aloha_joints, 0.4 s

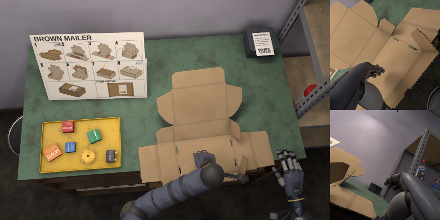R joints -12 61 -45 118 -89 -57 135, 434 -254 50, 85 16 -49, 51 -4 86, 81, tips 15 -1 124, 21 94 125, 4 95 125, -12 95 122, -28 95 107. L joints 38 15 -54 119 25 -115 49, 411 34 73, -26 15 -96, -94 20 28, 96, tips 15 12 123, 21 -106 124, 4 -107 126, -13 -107 122, -28 -104 102. Torso joints 681. Base. Camera 213 201 1266, 36 -3 -93, -8 -100 0
[0.663, 0.262, -0.942, 2.074, 0.433, -2.002, 0.852, 1.00, 0.015, 0.012, 0.123, 0.021, -0.106, 0.124, 0.004, -0.107, 0.126, -0.013, -0.107, 0.122, -0.028, -0.104, 0.102, -0.214, 1.061, -0.793, 2.061, -1.562, -0.987, 2.350, 0.84, 0.015, -0.001, 0.124, 0.021, 0.094, 0.125, 0.004, 0.095, 0.125, -0.012, 0.095, 0.122, -0.028, 0.095, 0.107, 0.681, 0.000, 0.000, 0.000]

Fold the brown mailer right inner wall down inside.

[0.655, 0.300, -1.069, 2.000, 0.401, -1.906, 1.053, 1.00, 0.015, 0.012, 0.123, 0.021, -0.106, 0.125, 0.004, -0.107, 0.125, -0.013, -0.107, 0.122, -0.027, -0.104, 0.102, -0.213, 1.045, -0.805, 2.025, -1.623, -1.015, 2.404, 0.84, 0.015, -0.001, 0.124, 0.021, 0.094, 0.125, 0.004, 0.095, 0.125, -0.012, 0.096, 0.122, -0.028, 0.097, 0.107, 0.680, 0.000, 0.000, 0.000]
